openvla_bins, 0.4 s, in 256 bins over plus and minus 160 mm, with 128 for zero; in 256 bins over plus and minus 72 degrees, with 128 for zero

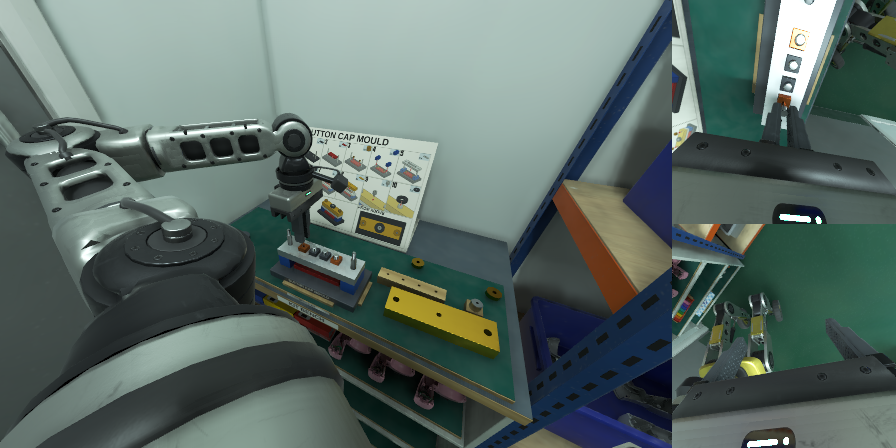R 294 309 -97, 0 82 58, 53 49 -69, 110. L -74 23 493, 0 82 58, -47 51 -72, 10. Base. Head 58 35. Camera 1249, 0 -82 -58

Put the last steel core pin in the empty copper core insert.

128 128 128 128 128 128 255 128 136 133 128 128 128 1 128 128 128 128 128
